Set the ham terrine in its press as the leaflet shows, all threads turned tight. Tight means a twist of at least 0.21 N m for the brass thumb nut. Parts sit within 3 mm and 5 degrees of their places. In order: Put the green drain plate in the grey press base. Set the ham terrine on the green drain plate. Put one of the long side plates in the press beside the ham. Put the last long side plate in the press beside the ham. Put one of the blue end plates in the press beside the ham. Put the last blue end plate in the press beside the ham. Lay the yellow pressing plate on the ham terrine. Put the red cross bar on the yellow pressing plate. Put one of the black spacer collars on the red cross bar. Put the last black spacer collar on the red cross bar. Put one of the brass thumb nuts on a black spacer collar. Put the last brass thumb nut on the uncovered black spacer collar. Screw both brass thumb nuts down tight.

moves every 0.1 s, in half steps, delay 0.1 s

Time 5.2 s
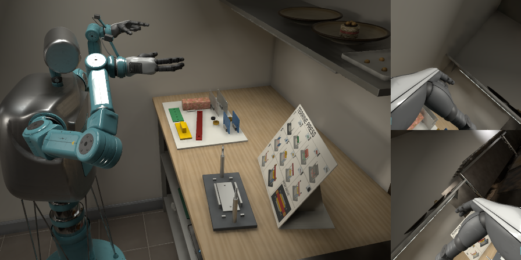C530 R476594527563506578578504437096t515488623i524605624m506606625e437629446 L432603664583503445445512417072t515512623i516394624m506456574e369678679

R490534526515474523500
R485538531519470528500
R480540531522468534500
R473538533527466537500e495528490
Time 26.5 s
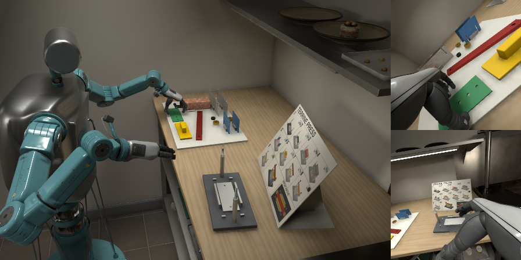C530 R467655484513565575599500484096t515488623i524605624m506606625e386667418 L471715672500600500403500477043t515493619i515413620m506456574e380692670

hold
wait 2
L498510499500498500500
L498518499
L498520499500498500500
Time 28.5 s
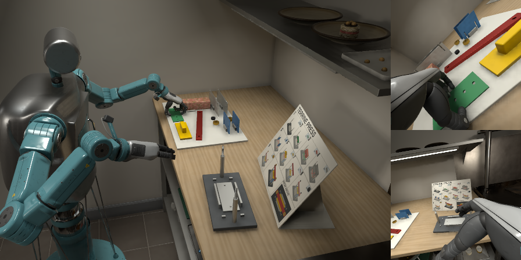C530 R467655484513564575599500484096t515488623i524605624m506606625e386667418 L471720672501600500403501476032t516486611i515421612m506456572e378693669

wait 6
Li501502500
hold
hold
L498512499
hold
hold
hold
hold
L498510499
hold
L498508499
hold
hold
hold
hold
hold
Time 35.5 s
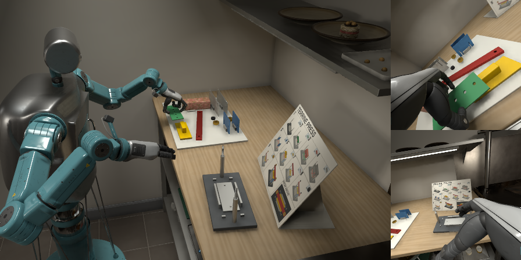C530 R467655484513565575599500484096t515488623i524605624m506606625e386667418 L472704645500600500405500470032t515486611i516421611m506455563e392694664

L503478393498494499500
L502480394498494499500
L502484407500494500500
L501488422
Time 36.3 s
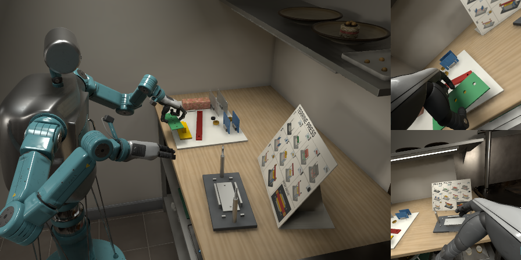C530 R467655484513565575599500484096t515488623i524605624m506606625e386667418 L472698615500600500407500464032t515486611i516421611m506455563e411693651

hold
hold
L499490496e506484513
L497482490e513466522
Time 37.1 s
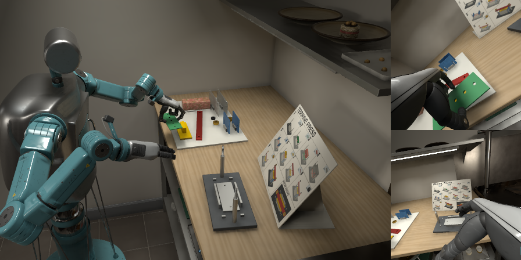C530 R467655484513565575599500484096t515488623i524605624m506606625e386667418 L470695607500600500406500465032t515486611i516421611m506455563e417682655

L478508426500504500500e540456485
L477514417e546458472
L475516410500504500500e549460458
L473518409e548464449
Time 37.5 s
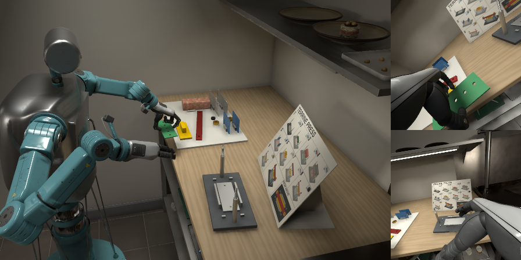C530 R467655484513565575599500484096t515488623i524605624m506606625e386667418 L465698590500600501406500467032t515486611i516421611m506455563e426674649

L476516419497504501500e542470449
L482514434e532476452
L487510455e522484463
L491506471500500500500e513490475
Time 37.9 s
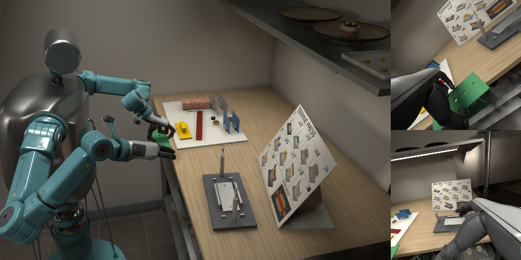C530 R467655484513565575599500484096t515488623i524605624m506606625e386667418 L461701576500600500405500469032t515486611i516421611m506455563e433668639

L495502485e507494488
hold
hold
hold
B503498498
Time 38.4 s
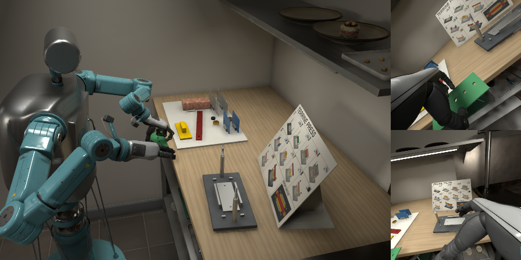C530 R467655484513565575599500484096t515488623i524605624m506606625e386667418 L460701574500600500405500469032t515486611i516421611m506455563e434667637

B510492492
B521483484
B532474477
B540468471
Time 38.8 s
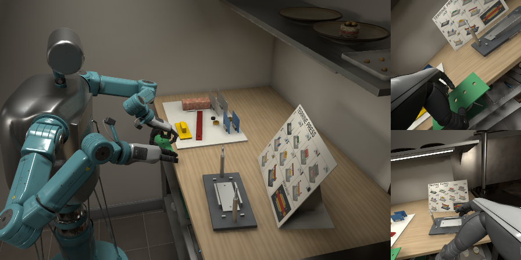C530 R472655474516565575598499479096t515488623i524605624m506606625e389667411 L470701563500600500404500473032t515486611i516421611m506455563e447667628

B544464467
B545462466
B544463467
B541466470
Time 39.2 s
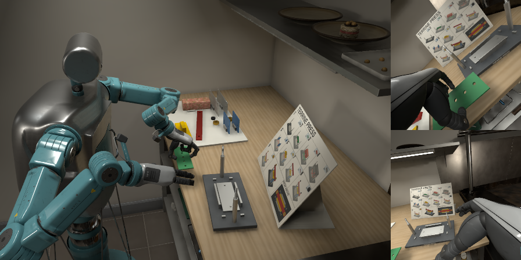C530 R485655447523564573595500470096t515488623i524605624m506606625e396667394 L492701537500600500402500483032t515486611i516421611m506455563e475667604

B534472474
B525480481
B514489489
hold
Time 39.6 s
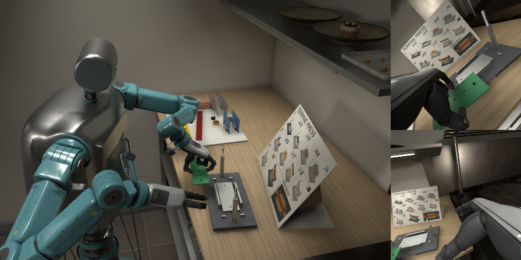C530 R492655430528564571593500464096t515488623i524605624m506606625e399667383 L504701520500600500401500489032t515486611i516421611m506455563e491667588

hold
hold
hold
hold
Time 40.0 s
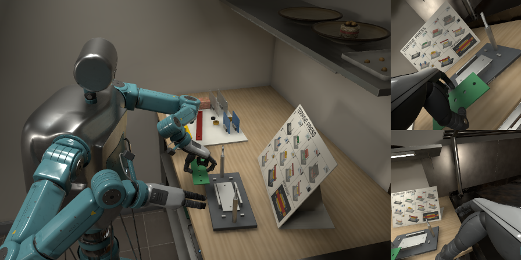C530 R491655431528565571593500464096t515488623i524605624m506606625e399667383 L503701520500600500401500489032t515486611i516421611m506455563e490667588

hold
hold
L501500490
L501500478e507486481
L497500465e511474467
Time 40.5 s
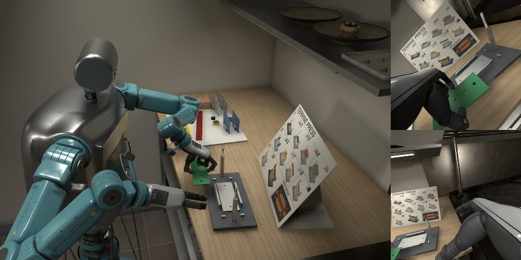C530 R491655431528565571593500464096t515488623i524605624m506606625e399667383 L503701519500600500401500489032t515486611i516421611m506455563e491666586

L494500457e512468457
L494500443e512464443
L496502433e511454435
L505506424e506444428
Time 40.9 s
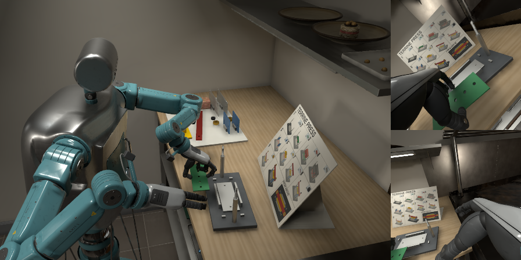C530 R491655431528565571593500464096t515488623i524605624m506606625e399667383 L502702508500600500401500489032t515486611i516421611m506455563e494659574

L519508422e502442430
L541508441e499462451
L563512471e499488482
L580512504e502500514
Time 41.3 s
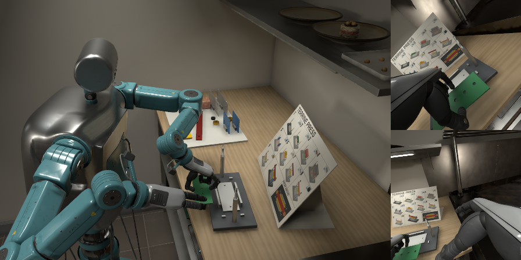C530 R491655431528565571593500464096t515488623i524605624m506606625e399667383 L508703494500600501401500488032t515486611i516421611m506455563e494650564

L585514530e503504533
L575512541e504510545
L559512541e502516541
L538514530
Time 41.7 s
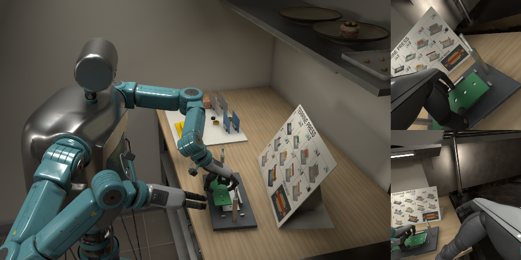C530 R491655431528565571593500464096t515488623i524605624m506606625e399667383 L524706500499600500401499489032t515486611i516421611m506455563e494652571

L520514515
L507508505
L502502502
hold
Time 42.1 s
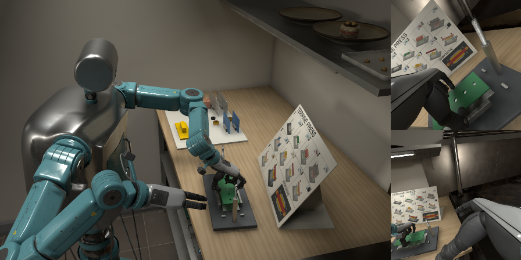C530 R491655431528564571593500464096t515488623i524605624m506606625e399667383 L528708503500600500401500489032t515486611i516421611m506455563e494654573

hold
L502508500498500502500
L502516500495500503500
L502518500
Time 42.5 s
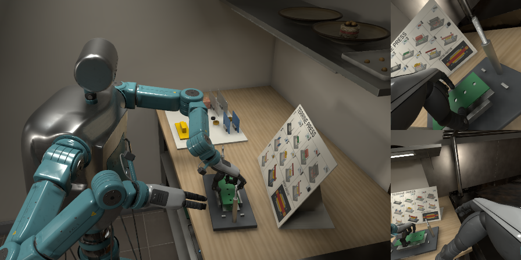C530 R491655431528565571593500464096t515488623i524605624m506606625e399667383 L529710503498600499401498489032t515486611i516421611m506455563e494655574

L500516500
L500512500
L500508500
hold
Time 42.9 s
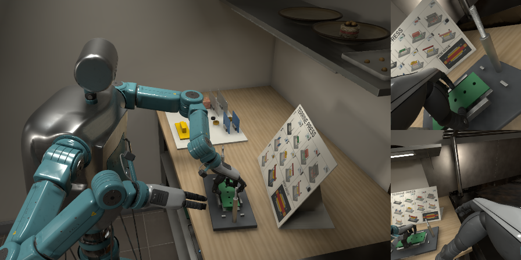C530 R491655431528565571593500464096t515488623i524605624m506606625e399667383 L529713503498600498401498489032t515486611i516421611m506455563e494656574

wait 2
Lt500494499i501506499
Lt500499500i500501500
Lt500501502i500499502
L500496500i500498503
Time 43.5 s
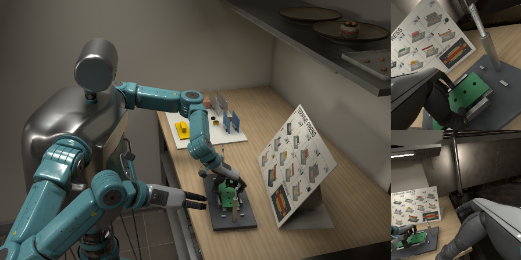C530 R491655431528565571593500464096t515488623i524605624m506606625e399667383 L529713503498600498401498489032t515486611i516421611m506455563e494656574

L500494500t500502502m500500501
L500494500t500502502i500497503m500500502
L500494500t500504505i499496505m500501505
L500492500t500504504i499496504m500501507
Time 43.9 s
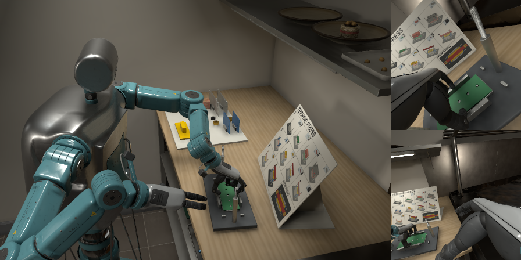C530 R491655431528565571593500464096t515488623i524605624m506606625e399667383 L529712503498600498401498489036t515488614i516418615m506456565e494656574

L500488500t500504504i499493507
L500482500t502505506i500492507m500500504
L502474500t500503504i500491506m500500503
L500466500t498507504i500494503
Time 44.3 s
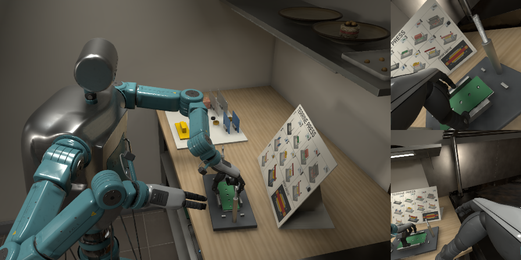C530 R491655431528565571593500464096t515488623i524605624m506606625e399667383 L529709503498600498401498489046t516494621i515410624m506457572e494654574

L500468500t501503502i500499501m500500502
L500474500t500509501i500495500
L500484500t500508501
Lt499506500
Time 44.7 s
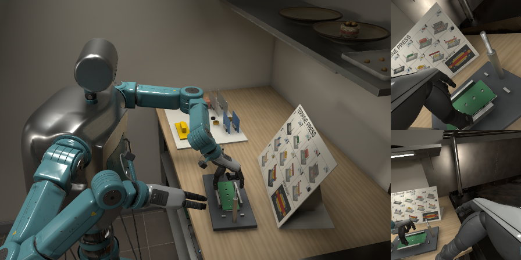C530 R491655431528565571593500464096t515488623i524605624m506606625e399667383 L529702503498600498401498489057t516502624i515403626m506457574e495651574

hold
L500500500
hold
Li501499500m500500501
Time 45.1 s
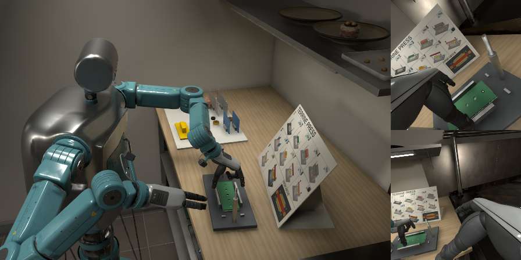C530 R491655431528565571593500464096t515488623i524605624m506606625e399667383 L529702503498600498401498489062t515506624i515401626m506457574e495651574

Lt500502500i503498500m499499512
Lt500504499i506496499m498489531
Lt500505499i507495499m499461546
Lt500505499i506495499m501441536
Lm502456516
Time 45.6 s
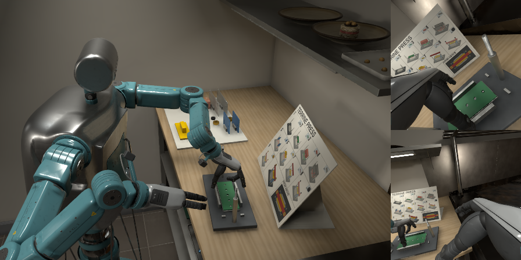C530 R491655431528565571593500464096t515488623i524605624m506606625e399667383 L529702503498600498401498489081t515510624i522395625m504433618e495651574

Lm502475502
Lm501489499
Lm500494500
Le498512500
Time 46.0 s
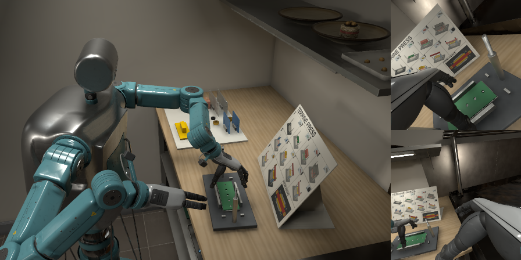C530 R491655431528565571593500464096t515488623i524605624m506606625e399667383 L529702503498600498401498489096t515512623i524394624m507395625e495651574

Le496538497
L500500498e493562495
Le487574490
Le482572487
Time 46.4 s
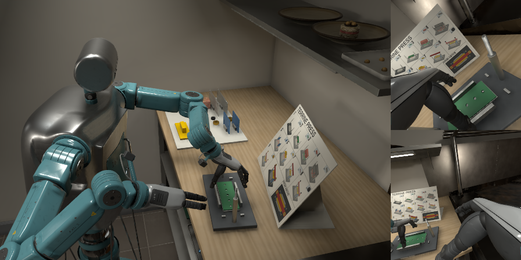C530 R491655431528565571593500464096t515488623i524605624m506606625e399667383 L529702503498600498401498489096t515512623i524394624m506394625e493662573

Le478572483
Le477566478
Le475562476
L500500500500500500500e481542481
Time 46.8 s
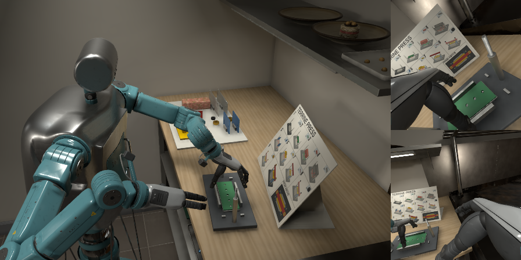C530 R491655431528565571593500464096t515488623i524605624m506606625e399667383 L529702503498600498401498489096t515512623i524394624m506394625e488677569

Le489518490
hold
hold
hold
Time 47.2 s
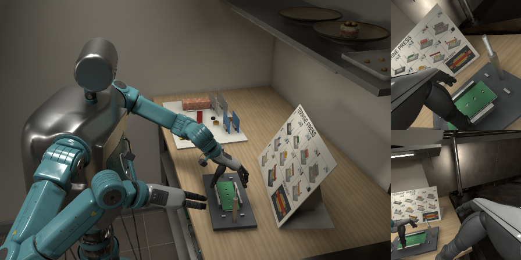C530 R491655431528565571593500464096t515488623i524605624m506606625e399667383 L529702503498600498401498489096t515512623i524394624m506394625e487679568

L502480502t500490501i500506501m500505500e511482506
L505458507500504500500t500484501i500511501m500511500e520458515
L510434518498510498500t500487501i500511500m500512500e524446528
L516416533496514497500t500495500i500507499m500510500e521448539
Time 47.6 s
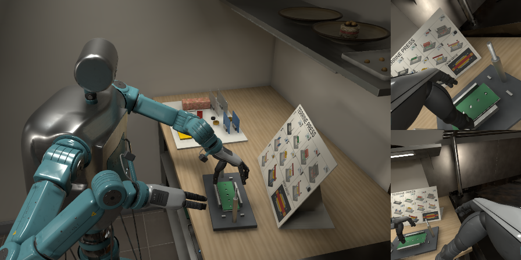C530 R491655431528564571593500464096t515488623i524605624m506606625e399667383 L530694505499600498400498492078t515498624i524406626m506404625e490672571

L518414555494512497500t500498500i500501499m500505500
L520422574492510497500t500497500m500501500
L517434589490504499500t500499500i500502500m500501500
L514446601488498498500
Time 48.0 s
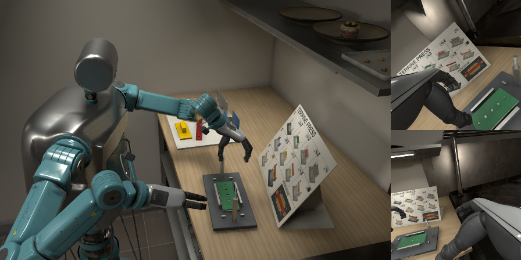C530 R491655431528564571593500464096t515488623i524605624m506606625e399667383 L534677519500600492400500499073t515496624i524408625m506408625e492666584

L509460606486492498500
L504468610486488498500
L500474613488484498500e466502592
L496482615488482498500
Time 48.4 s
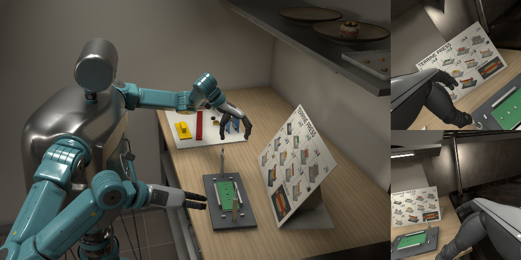C530 R491655431528564571593500464096t515488623i524605624m506606625e399667383 L535670542503598482400502491072t515496624i524410625m506409625e486666603

L492486614486480498500
L488492613486476498500
L485494615486474496500
L483498615486472496500
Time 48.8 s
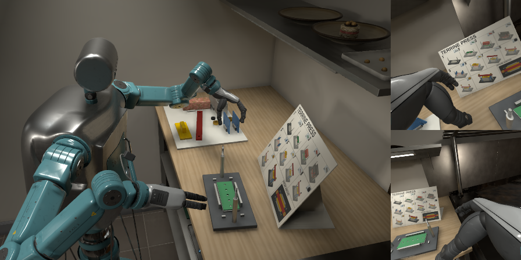C530 R491655431528564571593500464096t515488623i524605624m506606625e399667383 L533667567510596473403502474072t515496624i524410625m506409625e475668622

L479502614486470496500
L478504612486470496500
L474506611487470494500e400484574
L472508611489468494500e388468575
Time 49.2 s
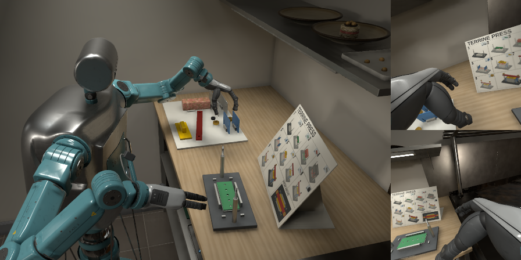C530 R491655431528564571593500464096t515488623i524605624m506606625e399667383 L528668591520592466412502453072t515496624i524410625m506409625e456668638

L473508601491470495500e399474554
L475508587491472495500e428514524
L473512587491472495500e445554500
L470516597491468493500e447570490
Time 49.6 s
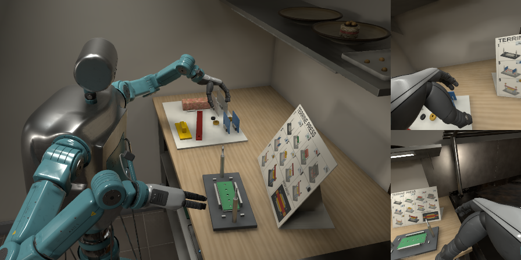C530 R491655431528564571593500464096t515488623i524605624m506606625e399667383 L523669610532588465423502436072t515496624i524410625m506409625e439670645

L464518608491464493500e448574482
L460522609491464493500e453574475
L460522607491462491500
L458524607493462491500
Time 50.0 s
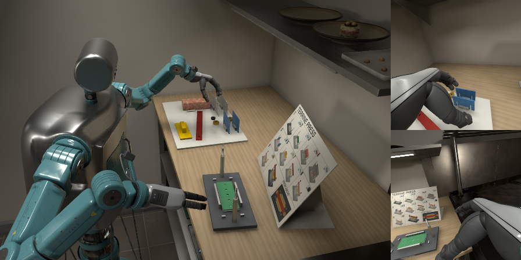C530 R491655431528564571593500464096t515488623i524605624m506606625e399667383 L516672633547583468442501418072t515496624i524410625m506409625e428685640

L457526605493462491500
L455530603493462491500
L455532603495462491500
L455532601495462491500
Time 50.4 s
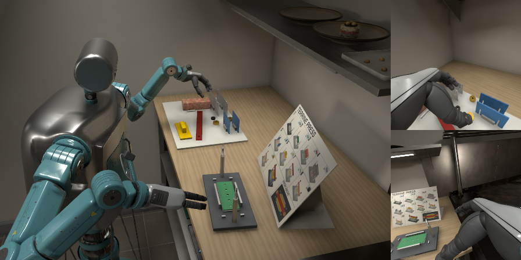C530 R491655431528564571593500464096t515488623i524605624m506606625e399667383 L507677656560577479467501406072t515496624i524410625m506409625e421694634

L453532598495462491500e473528476
L454534596497462490500e475526476
L454536596499462490500e479524475
L454538594499464490500e486524474
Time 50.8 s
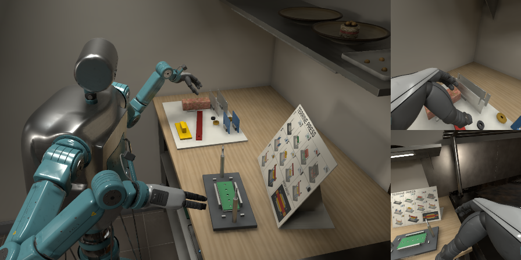C530 R491655431528564571593500464096t515488623i524605624m506606625e399667383 L498684677569572495493500400072t515496624i524410625m506409625e416700629

L455540586499466490500e489522476
L463544571501470490500
L476540553501478494500
L491534531500488498500
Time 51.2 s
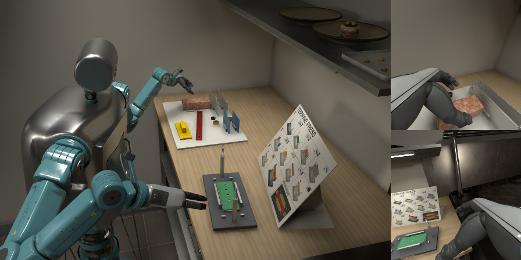C530 R491655431528564571593500464096t515488623i524605624m506606625e399667383 L490692693573567510514499401072t515496624i524410625m506409625e414704624

L500524512
hold
L502502500
hold
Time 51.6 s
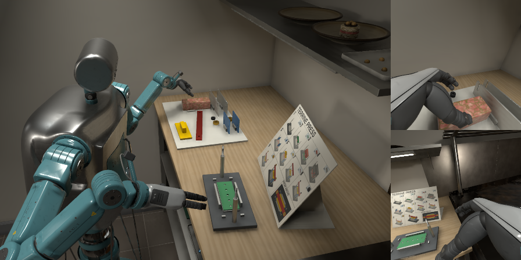C530 R491655431528565571593500464096t515488623i524605624m506606625e399667383 L490695695573567512516499401072t515496624i524410625m506409625e415705623

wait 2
E501501
E515516
E541544
E570574
E586592
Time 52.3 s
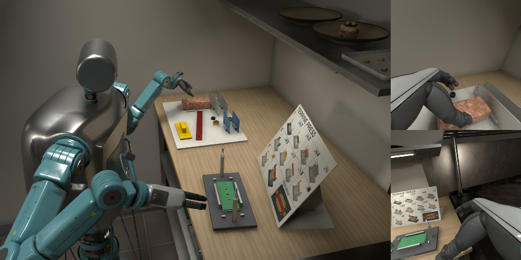C530 R491655431528565571593500464096t515488623i524605624m506606625e399667383 L490695695573567512516499401072t515496624i524410625m506409625e415705623

E582588
E559563
L500500500501500498500
hold
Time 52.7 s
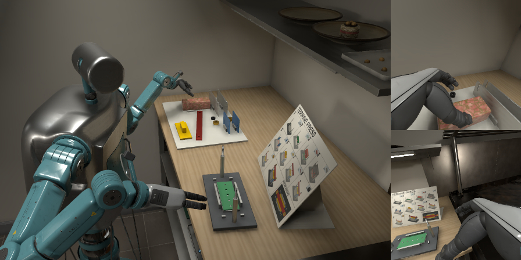C530 R491655431528565571593500464096t515488623i524605624m506606625e399667383 L490695695574567512516500401072t515496624i524410625m506409625e415705623

hold
hold
hold
hold
L512526501
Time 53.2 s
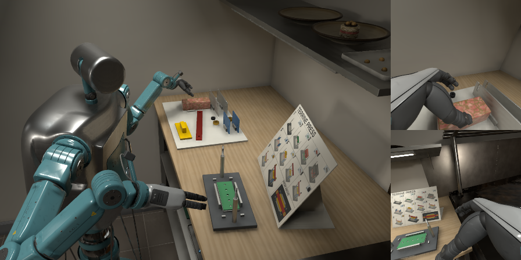C530 R491655431528565571593500464096t515488623i524605624m506606625e399667383 L490695695574566512516500401072t515496624i524410625m506409625e415705623

L522550503
L525558502
L522552503501498503500
L518544502
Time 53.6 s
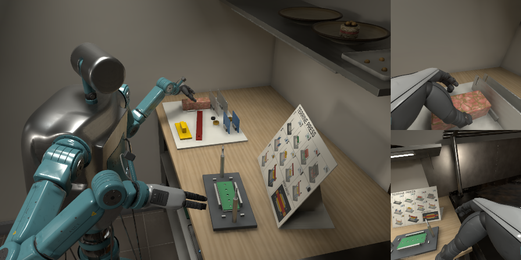C530 R491655431528565571593500464096t515488623i524605624m506606625e399667383 L495706696573567512516500401072t515496624i524410625m506409625e417708620

L513536502500500500500e500504493
L509524501
L504516501
hold
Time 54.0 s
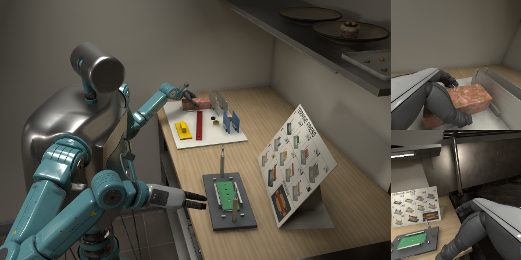C530 R491655431528565571593500464096t515488623i524605624m506606625e399667383 L497712696573567512516500401072t515496624i524410625m506409625e417708618

hold
hold
Lt500495500i500505500m500505500
hold
Lt500495500i500505500m500505500
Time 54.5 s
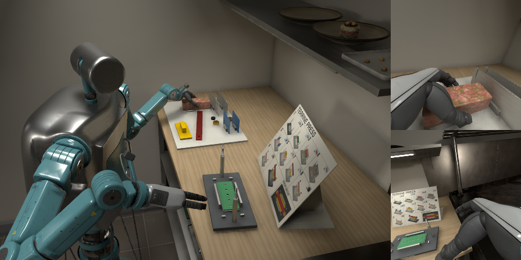C530 R491655431528565571593500464096t515488623i524605624m506606625e399667383 L497712696573567512516500401065t515493624i524414625m506413625e417709618

Lt500495500i500505500m500505500
Lt500496500i500505500m500505500
Lt500496500i500505500m500505500
Lt500496500i500505500m500505500
